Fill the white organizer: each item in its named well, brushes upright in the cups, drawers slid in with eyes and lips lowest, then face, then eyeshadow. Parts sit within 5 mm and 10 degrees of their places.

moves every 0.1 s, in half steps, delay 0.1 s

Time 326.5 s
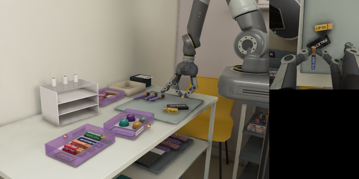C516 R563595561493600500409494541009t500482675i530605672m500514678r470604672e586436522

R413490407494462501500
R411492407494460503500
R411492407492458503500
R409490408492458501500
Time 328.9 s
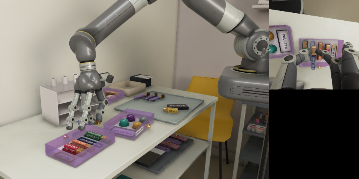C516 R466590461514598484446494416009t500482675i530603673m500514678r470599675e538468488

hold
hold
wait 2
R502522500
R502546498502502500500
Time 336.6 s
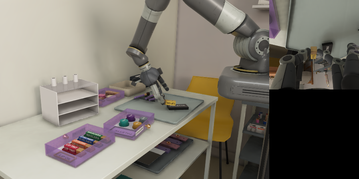C516 R534596545546589507503491600016t500478675i530609669m500518678r470608669e541464484

R429474402499442508500i500497502r500492505
R427484401498438511500i500495503r500492505
R427490403496434511500e545474440
R430492406494434511500i500498501r500497501e540478451
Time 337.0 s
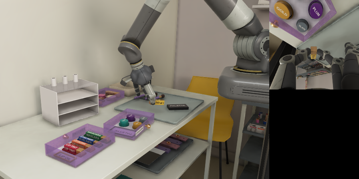C516 R515591522529592526452491587016t500478675i530602673m500518678r470599675e551457468

R432492408494434511500i500499500e537476467
R434492412491434510500e535476480
R437492415489434508500i500498501r500497501
R435492418489434508500i500496502
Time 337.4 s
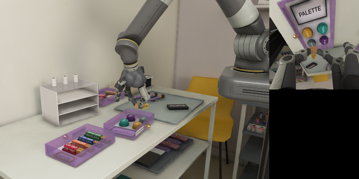C516 R500590503508595529416491553016t500478675i530601674m500518678r470596676e558452463

R435492418489434508500
R435492418489434506500
R435492418487434504500
R434492420486434502500i500498501
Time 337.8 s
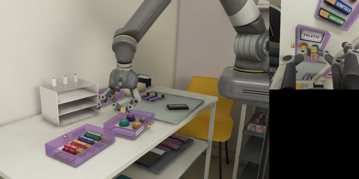C516 R487589486493597522401490513016t500478675i530598675m500518678r470595676e560450465

R432492418486432500500
R431492416486434498500
R427492413486434498500
R424492411487434496500
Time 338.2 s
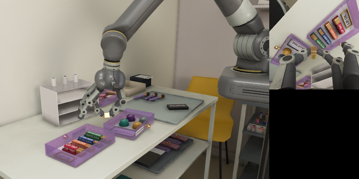C516 R471587467487599507408490463016t500478675i530597676m500518678r470595676e554453472

R422492408489436494500
R422494408489442494500
R424500411489448494500
R432504420491456495500
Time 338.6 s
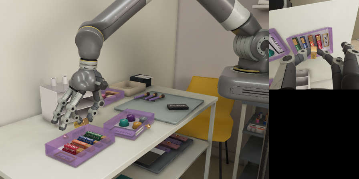C516 R452585444492600494436490424016t500478675i530597676m500518678r470595676e541466474

R447510440495468497500
R467514459498480498500
R482512479498490500500
R492506491498496500500
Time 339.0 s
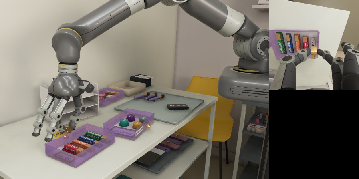C516 R446588436495600492447490416016t500478675i530597676m500518678r470595676e534478472

R498500498
hold
hold
hold
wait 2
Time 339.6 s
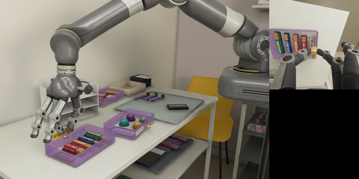C516 R446588436495599491447490416016t500478675i530597676m500518678r470595676e534478472

hold
R502516498508500497500
R503534495515500491500
R503546493513498492500
R500546498
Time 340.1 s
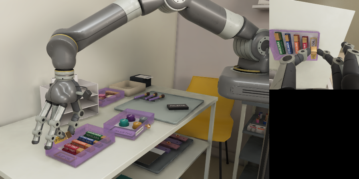C516 R446594436500600498447498415016t500478675i530597676m500518678r470595676e532485467

R500538502502500500500
R502528500t500510497m500485495
R502516498t500503499m500495499
Rt500499500m500501500
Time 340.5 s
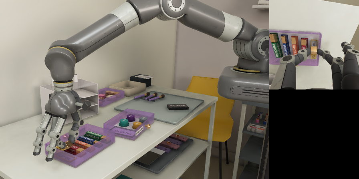C516 R446601436500600499447500415017t500478675i530597676m500518678r470595676e530489466

R500500502t500498500m500502500
Rt500497500m500503499
hold
hold
